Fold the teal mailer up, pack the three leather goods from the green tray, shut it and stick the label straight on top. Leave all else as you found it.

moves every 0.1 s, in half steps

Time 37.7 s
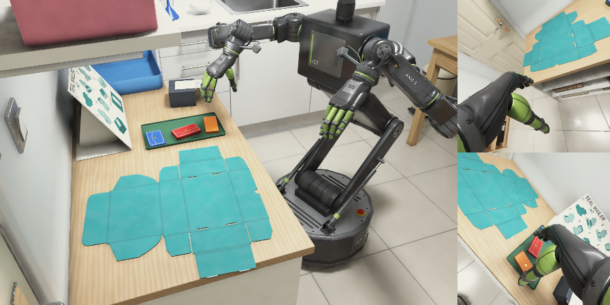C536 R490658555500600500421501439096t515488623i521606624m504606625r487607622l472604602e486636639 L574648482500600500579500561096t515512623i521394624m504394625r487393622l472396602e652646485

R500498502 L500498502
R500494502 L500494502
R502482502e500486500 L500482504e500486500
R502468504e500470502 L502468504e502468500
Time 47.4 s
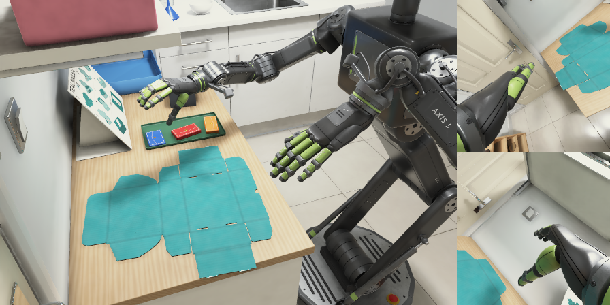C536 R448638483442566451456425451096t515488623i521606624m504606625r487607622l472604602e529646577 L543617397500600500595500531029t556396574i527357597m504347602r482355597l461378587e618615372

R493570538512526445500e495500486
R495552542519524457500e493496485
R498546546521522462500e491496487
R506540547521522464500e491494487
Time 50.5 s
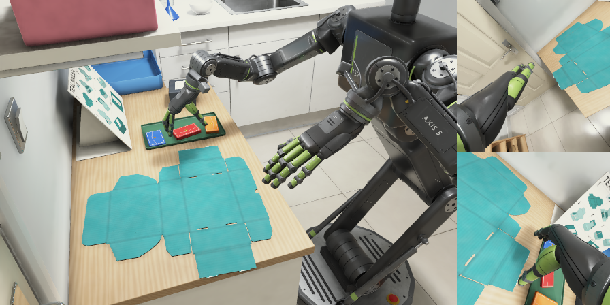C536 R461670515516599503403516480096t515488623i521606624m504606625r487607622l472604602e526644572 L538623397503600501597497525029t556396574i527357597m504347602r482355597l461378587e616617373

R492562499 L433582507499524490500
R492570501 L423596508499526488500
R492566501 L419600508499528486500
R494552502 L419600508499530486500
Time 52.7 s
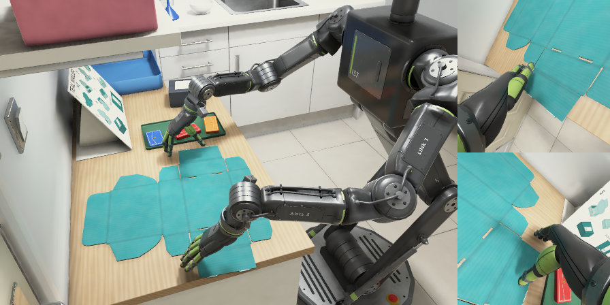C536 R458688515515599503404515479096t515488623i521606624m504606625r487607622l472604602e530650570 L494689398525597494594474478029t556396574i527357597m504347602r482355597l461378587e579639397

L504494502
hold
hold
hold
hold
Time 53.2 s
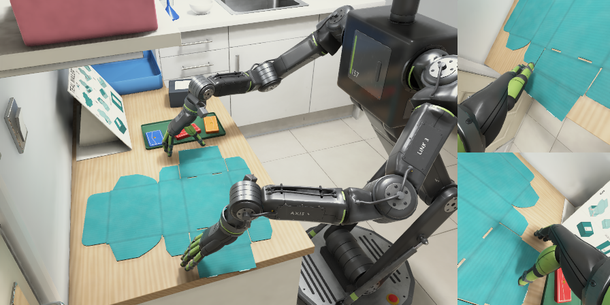C536 R458688515515599503404515479096t515488623i521606624m504606625r487607622l472604602e530650570 L494689398525597494594474478029t556396574i527357597m504347602r482355597l461378587e579639396

Le495514516
L500496502e492526527
Le489528531
Le489524531
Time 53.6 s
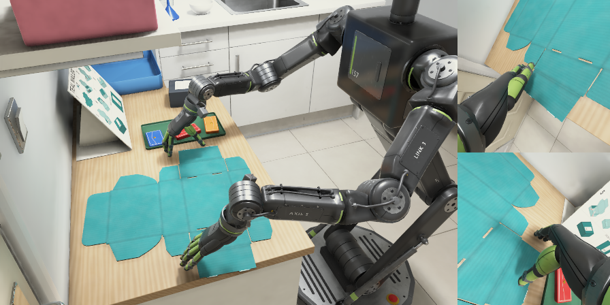C536 R458688515515599504404516479096t515488623i521606624m504606625r487607622l472604602e530650570 L494689398525597495594474478029t556396574i527357597m504347602r482355597l461378587e578644401

Le489522531
Le492518527
L502498500
L502496500
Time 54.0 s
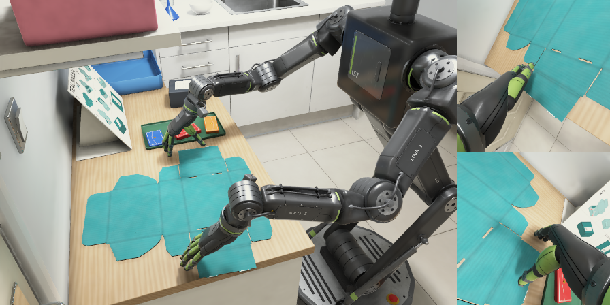C536 R458688515515599503404516479096t515488623i521606624m504606625r487607622l472604602e530650570 L494689398525597495594474478029t556396574i527357597m504347602r482355597l461378587e577648406

hold
hold
R502512500 L502512498
R502524500 L500526498
R502528498 L500530500
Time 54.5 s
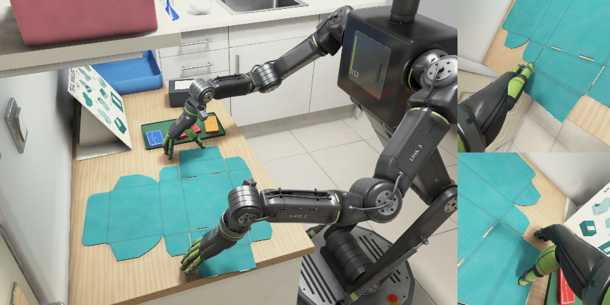C536 R458692515515599503404516479096t515488623i521606624m504606625r487607622l472604602e531651570 L494693398526597494594474478029t556396574i527357597m504347602r482355597l461378587e577648406

R502524498 L502526500
R502522500 L502522500
R504524502 L502520500
L502516502
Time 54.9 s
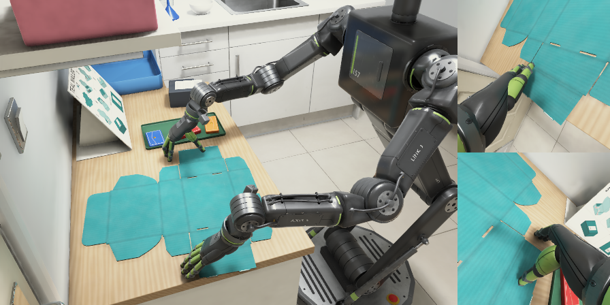C536 R458694514512599503403512479096t515488623i521606624m504605624r487607622l472604602e531652569 L494696397523597494595476478031t556396574i527357597m504344599r482355597l461378587e577649407

R504522502m500502501 L500512502
Rm500503501 Lm500503504
Rm501504501 Lm500504505
R508520503 L504508502
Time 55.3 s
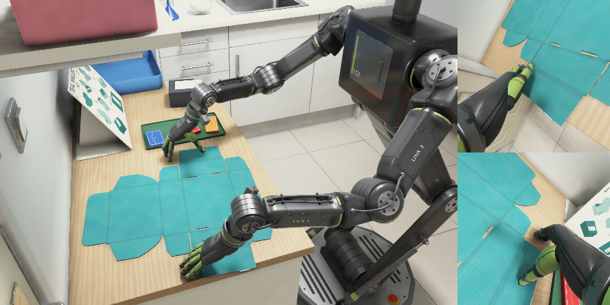C536 R458694514511599503403511479096t515488623i521606624m504604625r487607622l472604602e532652569 L494697397522597494595477478031t556396574i527357597m504344599r482355597l461378587e577650407

R516518505m501505501 L512506505m500505506
R525514508m501505502 L524504506
R533512509m501504502 L532504507m501506507
R539510509m501499502 L537502509m502507508
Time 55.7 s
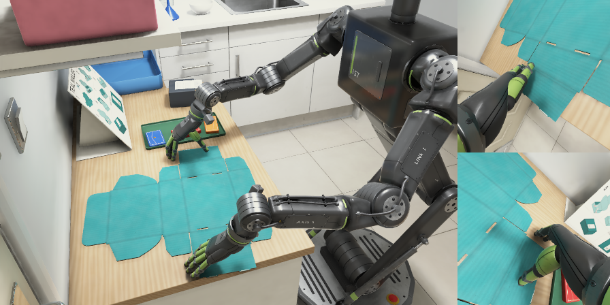C536 R462694515511599503403512479096t515488623i521606624m504617624r487607622l472604602e533654572 L497697399523597494595477478031t556396574i527357596m503344598r482355597l461378587e581652406

R543510512501498490500m501494502 L551502514498498494500i500501501
R545508514501496492500m501489503 L563502519500494494500i500500501m502508509
R551508516501494492500m500487504 L572504522500494494500i500499500m502508509
R555508518503494492500m500485503 L578504524500494494500m502508509
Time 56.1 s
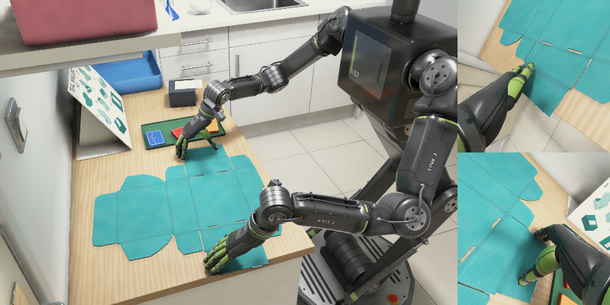C536 R471694518512599503404512475096t515488623i521606624m505615624r487607622l472604602e538656578 L510696403523597495596477482031t556396574i527356597m504345600r482355597l461378587e593658403

R555510518503494492500m500484503 L582504525500494494500m502508509
R555510518501494492500m500484502 L580504525500494494500m502508509
R553510516501494492500m500486502e519498534 L574506524501494492500
R547510516503494492500m500488502 L568506522501494492500
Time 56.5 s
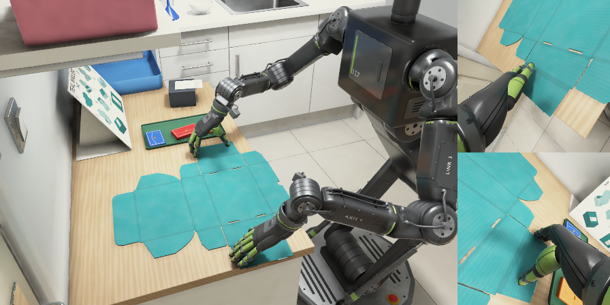C536 R481693521512599503405512471096t515488623i521606624m505605625r487607622l472604602e543657586 L526696408523597496596477486030t556396574i527356597m504346601r482355597l461378587e608662402

R539510513502496494500 L559506519500496494500m501507507
R535510511502496494500 L549506514500496494500
R527510510m499492501 L535506511m501508507
R519510508m499493501 L525504508m501508508
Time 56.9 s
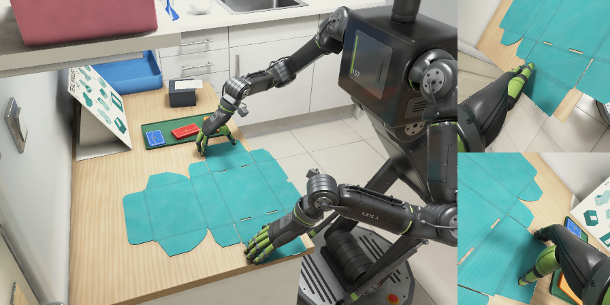C536 R486693523512599504406512469096t515488623i521606624m504603625r487607622l472604602e546656590 L534696411522597497597477489030t556396574i527356597m505347601r482355597l461378586e618663401

Rm499494501 L516504505
R510510505m500495502 Lm501509509
Rm500496502 Lm501508509
Ll499499498
Rm500496501
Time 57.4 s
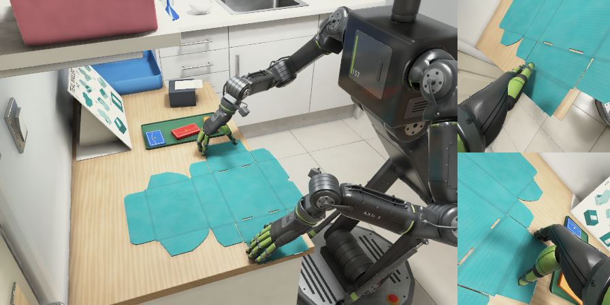C536 R487693523512599504406512469096t515488623i521606624m504604626r487607622l472604602e546656591 L535696411523597497597477489030t556396574i527356597m504347602r482355597l460378587e619663401

Rm500497501 Lm501508508l499498497 B499500500
B497500501
Rm500497501 B496499501
Rm500497501 B494499501
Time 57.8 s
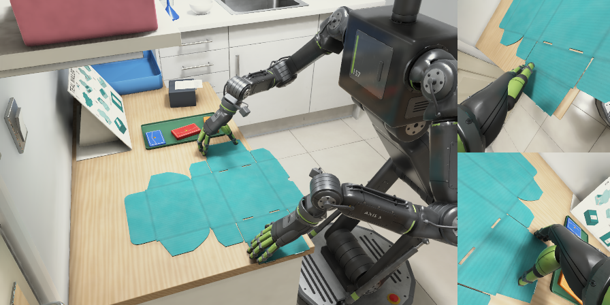C536 R487693523512599504406512469096t515488623i521606624m504607625r487607622l472604602e547656591 L535696411523597497597477489030t556396574i527356597m504347602r482355597l460378587e620663401

B492499501
B491499502
Rm501493502 B491498502
Rm501492502 B491498502
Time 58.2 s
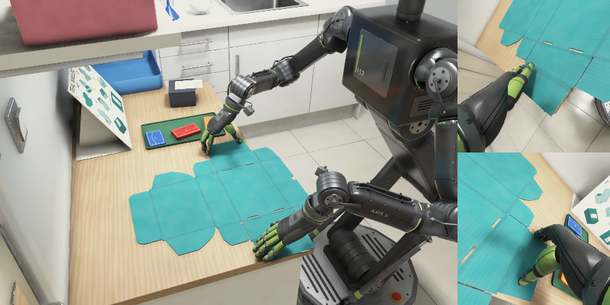C536 R491693524512599504406512468096t515488623i521607624m504609625r487607622l472604602e550656592 L540696412523597497597477489030t556396574i527356597m504347602r482355597l460378587e624663403

B491499502
Rm500491502 B491499502
Ri500499501m500490503 B491499501
B492499501
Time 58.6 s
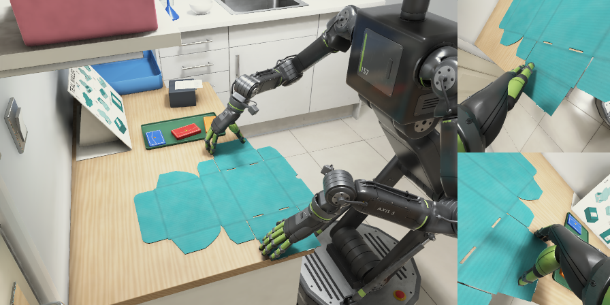C536 R494693525512599504406512468096t515488623i521606624m504609625r487607622l472604602e553656594 L543696414523597497597477490030t556396574i527356597m504347602r482355597l460378587e628663405

Rm500490502 B493499501
B495499501
Rm500491502 B497499501
hold
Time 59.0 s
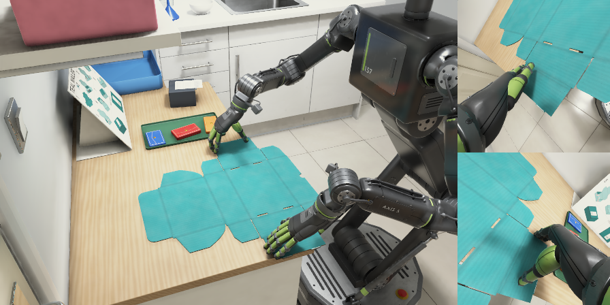C536 R496693526512599504406512467096t515488623i521604625m504606625r487607622l472604602e555656595 L546696415523597497597477490030t556396574i527356597m504347602r482355597l460378587e630663406

hold
R506500502500500500500i500502499m501492501 L504498500500500500500
R514500505500502500500 L508498503500502500500
R523500508 L514500505m501505506
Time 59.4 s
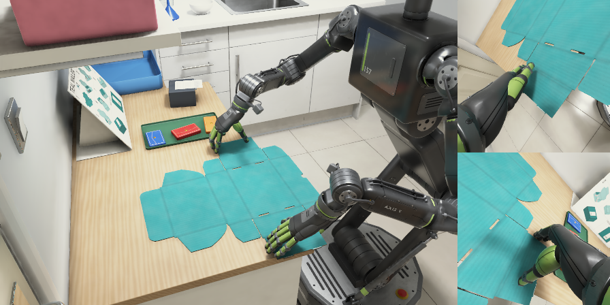C536 R497693526510599504406511467096t515488623i521603625m504601627r487607622l472604602e556657596 L546696415521598497597479490028t556396574i527356597m505350605r482355597l460378587e632663406

R527498510500502498500i500503499m500499500 L520502506500502496500m501504504
R523498508500502498500m499500500 L518502505500504496500m501504504
R518498505500502498500m499502500 L514502503
R510500503m499503499 Lm501503503
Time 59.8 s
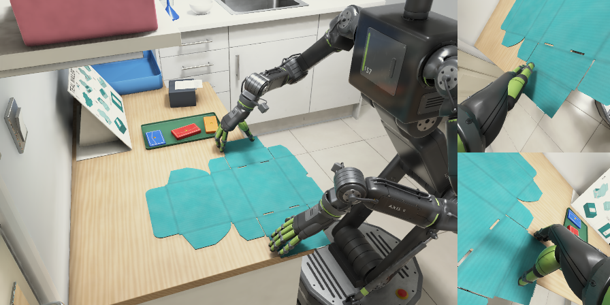C536 R502693528511599504406512469096t515488623i521604625m504601626r487607622l472604602e559657598 L549696415521598497597479488028t556396574i527356597m504350605r482355597l460378587e634663406

R504500502m500503499
Rm500503499 Lm501503502
Rm500503500 Lm501502502
R500494500m500503500 L504498502m500501501
R498478498m500503500 L502478500
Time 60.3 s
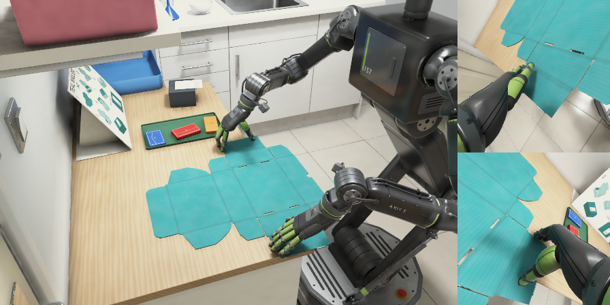C536 R502693528512599504406512469096t515488623i521604625m504605625r487607622l472604602e559657598 L549696416522598497597478488029t556396574i527356597m505348604r482355597l460378587e634663406

R503462490500500502500 L494456498500502500500
R527462462498494506500 L467454485501508512500m500498498
R555472434495488510500 L440470473502518526500m500497497
R575486416495486512500 L417498461503526536500
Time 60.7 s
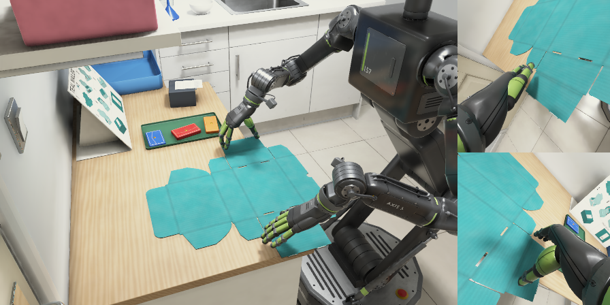C536 R508686520508600502407508465096t515488623i521604625m504607625r487607622l472604602e557658595 L541688412512599496597487481029t556396574i527356597m505348603r482355597l460378587e630661403

R582496408495484514500 L405522454504530545500
R584500406495484514500 L400532452504530548500
R584500408495484512500 L400534452504530548500e452510522
R581500412495484512500 L405534462500530548500
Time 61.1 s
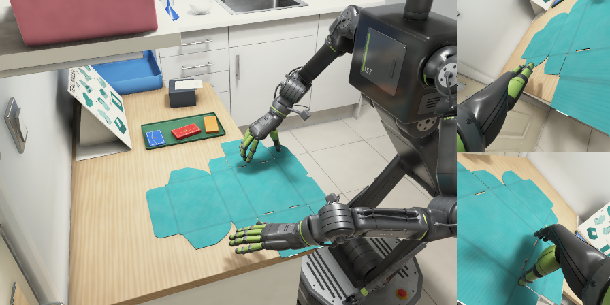C536 R526686499498600499411497454096t515488623i521604625m504607625r487607622l472604602e561666582 L518694402478598501589520459030t556396574i527356597m505347602r482355597l460378587e621662406

R575502422495486512500 L414536473496528544500
R553514444496490506500e513516463 L433532489493522536500
R529528468498494502500 L454524502492516525500
R513536489498496504500 L475512506493510513500
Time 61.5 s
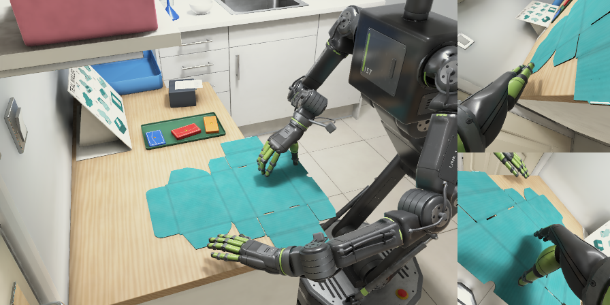C536 R537689486492600496415491448096t515488623i521604625m504607625r487607622l472604602e564671573 L502701398454589504572540444030t556396574i527356597m505347602r482355597l460378587e608662411

R508540503493498511500 L494502504496504506500
R507536507484500525500
R509528507477500536500
R509522507477500538500
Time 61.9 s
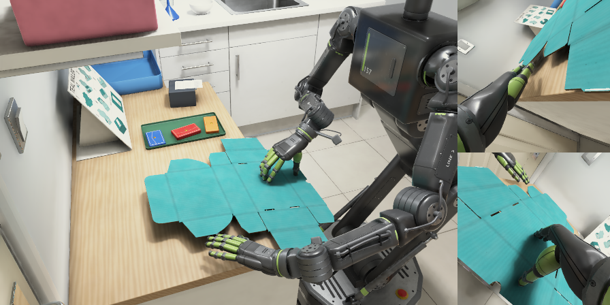C536 R538697486476596485419472449096t515488623i521604625m504607625r487607622l472604602e573672582 L501702398452588503570541442030t556396574i527356597m505347602r482355597l460378587e607661412

R506518504479498532500
R504512502486498519500m500499500
R502506502496500506500
R498502500t501500500
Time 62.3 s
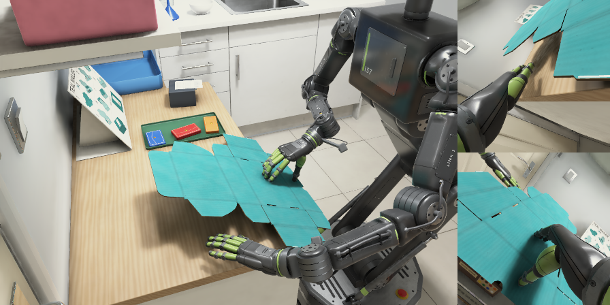C536 R539698486461589476425454453096t514488623i521604625m504608625r487607622l472604602e579672587 L501702398452588503570540442030t556396574i527356597m505347602r482355597l460378587e606661412

hold
Rm501498501 L500498504
Rt502501501 L495498518498502500500
L487498535496504502500
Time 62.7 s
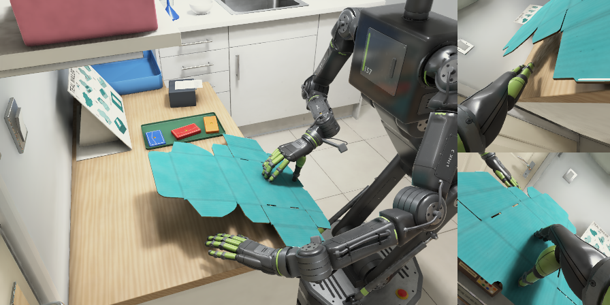C536 R538698486461589476425454453096t514487623i521604625m504607625r487607622l472604602e579672586 L501702399452588503570540442030t556396574i527356597m505347602r482355597l460378587e606662412

L480498553496504504500
Rt502502501 L475500566494506504500
L472502572492508503500
L472500568494508504500
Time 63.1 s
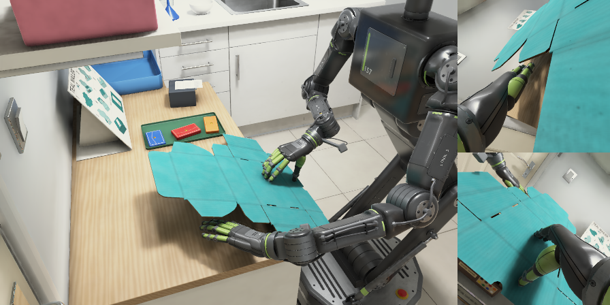C536 R538698486461589476425454453096t515487623i521604625m504607625r487607622l472604602e579673586 L495702413450587501566539436030t556396574i527356597m505347602r482355597l460378587e604664417

Rm501498500 L480500555496506502500
R498502502502500496500 L487498539496504502500
R496496502509502487500 L494498522
R494492502516502473500m500497501e466496475
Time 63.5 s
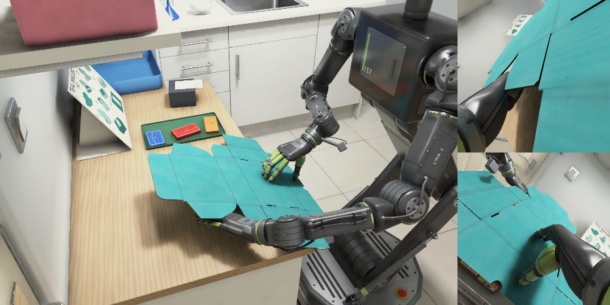C536 R538698486465591478423459452096t516488623i521604625m505607625r487607622l472604602e577673585 L491703422449586500564537433030t556396574i527356597m505347602r482355597l460378587e601665421

R494488500521500466500e453494466
R494488500523500462500e451494456
R492494499525500458500t499499500e452494448
R492500501525500458500e454492444
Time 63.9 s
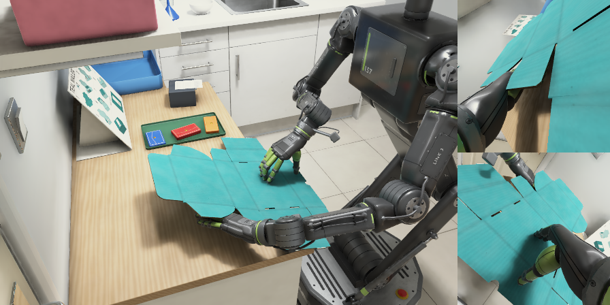C536 R538695486489599493416487447096t516489623i521604625m504606624r487607622l472604602e568671576 L492703422449586500564538433030t556396574i527356597m505347602r482355597l460378587e601664421

R492506501525500460500 Lt499500500
R494514502523500464500m500498502 Lm500500499
R500520504516500473500m500499503 L498494502i500499499
hold
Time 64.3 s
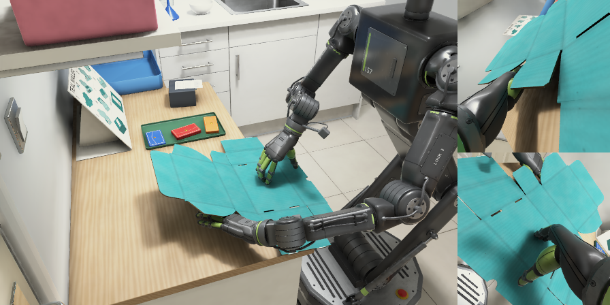C536 R537693485506600505416508446096t515488623i521604625m504604624r487607622l472604602e561670568 L492703422449586500564538433030t555396574i527356596m505347602r482355597l460378587e601665421

Rm500501503 Lt499499500i500499499
Li500501500
Rm501502503 Lt500500499i499501501
Lt501500500i500500499
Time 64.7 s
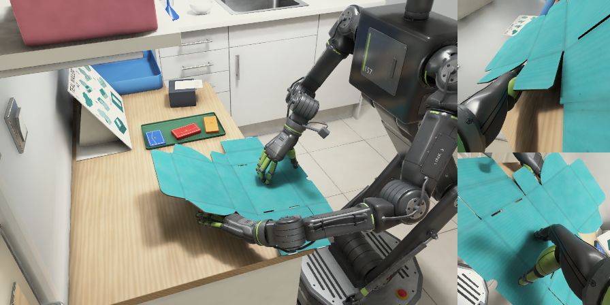C536 R537693485506600504416508446096t515488623i521604625m504605625r487607622l472604602e561670568 L492703422449586500564538433029t554395574i527356597m505347602r482355597l460378587e601665421

Rm501502503 Li500501500
Rm501503502
Lt501500500i499502501
hold
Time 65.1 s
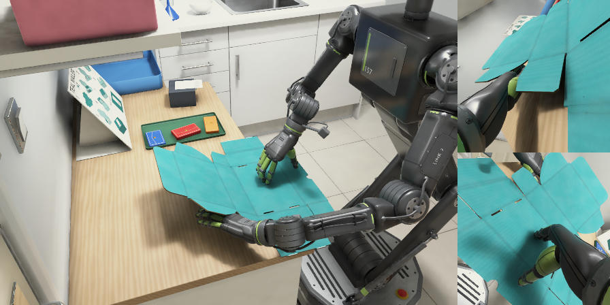C536 R537693485506600504416508447096t515488623i521604625m504605626r487607622l472604602e561670568 L491703422449586500564538433029t555396574i527357597m505347602r482355597l460378587e601665421

Rm501503502 Lt501501500i499500500
Lt499500500i500500501l500498497
Rm500504501 Lt500501500i501499500l500499498
Lt501500500l500498497
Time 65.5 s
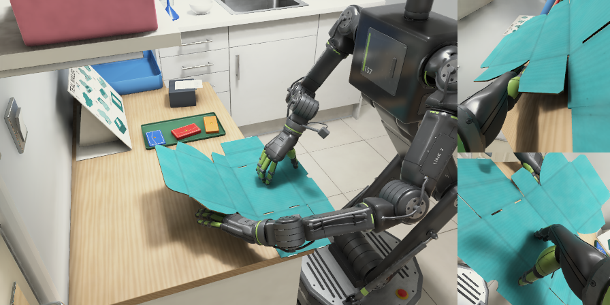C536 R537693485507600504416508447096t515488623i521604625m504605626r487607622l472604602e561670568 L491703422449586500564538433029t554396574i526358597m505347602r482355597l460378587e601665421

R503526508 Li500501501
R503530508 L500486498487506511500t501500500i500501501
R503532508m501505500 L501470492470516526500
L503450486457528539500i500500501
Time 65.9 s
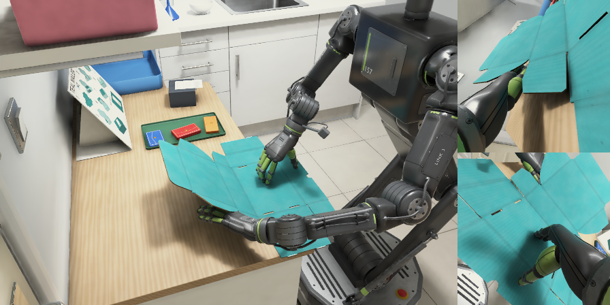C536 R537693485506600504416507446096t515488623i521604625m504605626r487607622l472604602e561670568 L491700421444582497559537428029t556396574i527358598m505347602r482355597l460378587e603665420

L505432484448538550500
Rm500505501 L511418489449544556500i500498499
L520414500457548555500t499500500m500499500
L539418513468552554500m500499500
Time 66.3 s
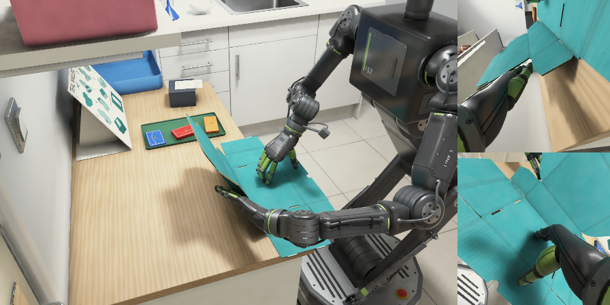C536 R537693485506600504416507447096t515488623i521604625m504606625r487607622l472604602e562670568 L493681419413548495516519403030t556396574i527356597m504347602r482355597l460378587e608664415

Rm500506501 L558430529474556554500
Rm500506502 L563456535481550543500
L560482533490536529500i500503502
L552498528495526518500t499499500
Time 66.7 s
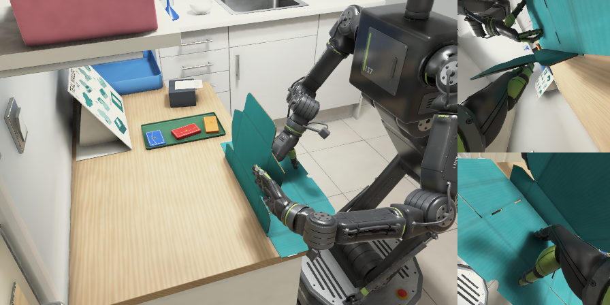C536 R537693485506600504416507446096t515488623i521604625m504606625r487607622l472604602e562670568 L504669426404521520480503402029t555396575i527358599m504347602r482355597l460378587e614666414

L542502523497520512500i500500499
L514504505502506498500t499499499i500497496
L478508480506492480500t500499499i500496496
R502530506m500506501 L450514454507480458500
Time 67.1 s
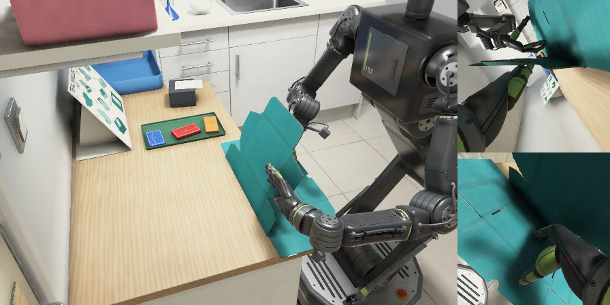C536 R537693485506600504416507447096t515488623i521604625m504606626r487607622l472604602e562670568 L509670428406520527473504404029t555396575i526357597m504347602r482355597l460378587e616666413

L437526431511470437500
L446540419514466423500t498499500i501500500
Rm501506500 L467552417517464415500t496499500
L491558417519462413500
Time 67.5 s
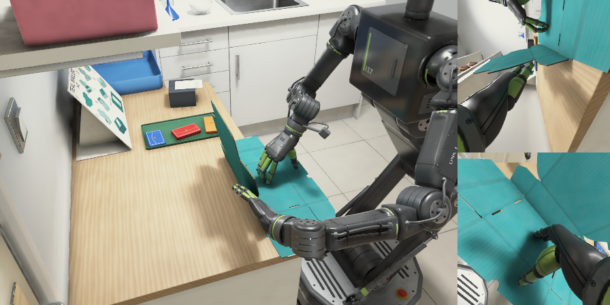C536 R537693485505600504416507447096t515488623i521604625m504606626r487607622l472604602e562670568 L500680411425565512503521402029t554395574i527356597m504347602r482355597l460378587e603655406

L512562421521462413500t502501500
L539566441519460419500t503501500
L561566463516460425500
L562556481511468441500l500499498
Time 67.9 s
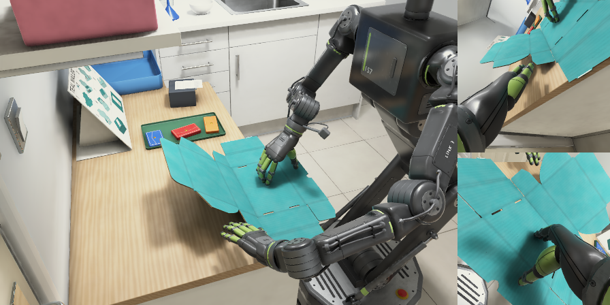C536 R537693485506600504416507447096t515488623i521604625m504606625r487607622l472604602e562670568 L510695398473596509546521414030t555396574i527356597m504347602r482355597l460378586e597647402

L547540492507476458500
Rm501507501 L526522500504486476500l499498497
L510508501
hold
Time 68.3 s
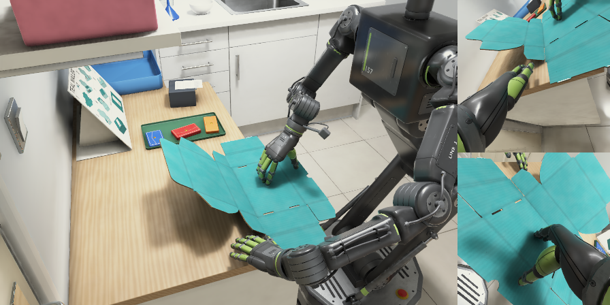C536 R537693485506600504416507447096t515488623i521604625m504606625r487607622l472604602e562670568 L518701397492599511559514420030t555396574i527356597m504347602r482355597l460379587e599648401

hold
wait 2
L496500502
L492502501
hold
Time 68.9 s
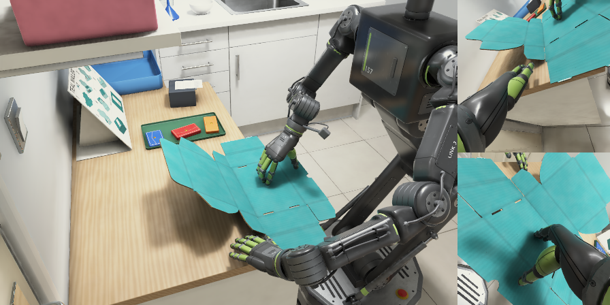C536 R537693485506600504416507447096t515488623i521604625m504606625r487607622l472604602e562670568 L518701397491599511559514420030t555396574i527356597m504347602r482355597l460378587e599648402

L496502500
Rm500507502 L498502500
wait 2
R502528506 L498508522
R502526506m501508500 L500512544
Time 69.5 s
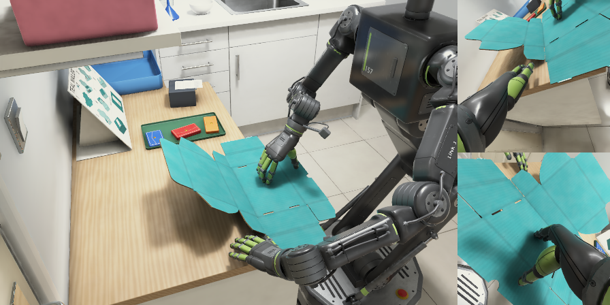C536 R537693485505600504416507447096t515488623i521604625m504606626r487607622l472604602e562670568 L518702399491599511559514420030t555396574i527356597m504347602r482355597l460378587e599649402

R502524506 L506502549498502498500
L515486543496504496500e531510490
R502524506 L524468532494508496500e530498482
Rm501508499 L528456522492512495500
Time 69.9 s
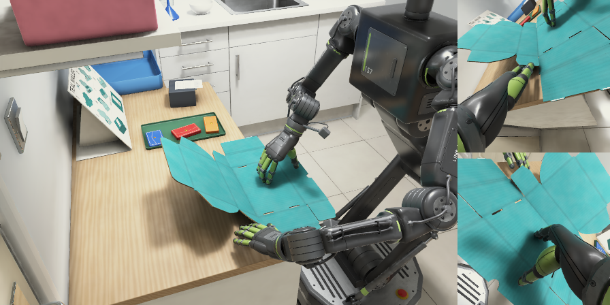C536 R537693485506600504416507447096t515488623i521604625m504607626r487607622l472604602e561670568 L520700407494599509557511419030t555396574i527357597m504347602r482355597l460378587e606651401

L528450522491516493500
Rm501507499 L530454528489516491500
L527456534487514491500
L523460540485514491500
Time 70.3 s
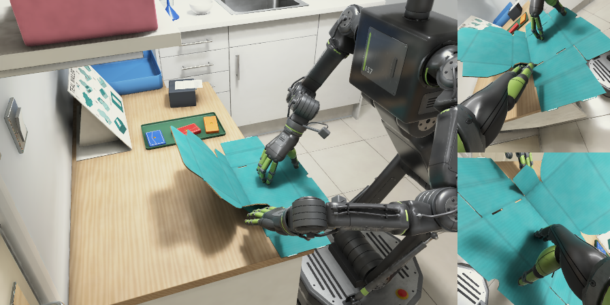C536 R537693485507600505416508447096t515488623i521604625m504607625r487607622l472604602e562670568 L528689413500600499547499412029t555396574i526357597m504347602r482355597l460378587e609649397

R500522506507500489500 L500464546481514490500
L478468548477512490500m501499498
L466476545477506490500m501499498
R500522506507500487500m501506500 L471484540481502490500m501498497
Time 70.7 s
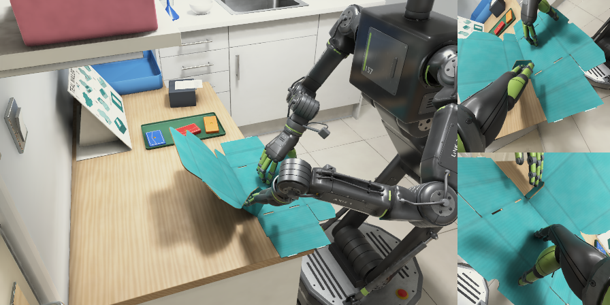C536 R537693485507600505416508447096t515488623i521604625m504607625r487607622l472604602e561670568 L526682422507598482540481410029t555396574i527357597m504348604r482355597l460378587e600646399

R498518502512500481500m500506501 L504490528494498496500
R494514500518500471500 L545496520508496503500m501499499
R490510497523500464500 L587498517517492507500
R490510497525500460500e458476452 L614502523521488510500
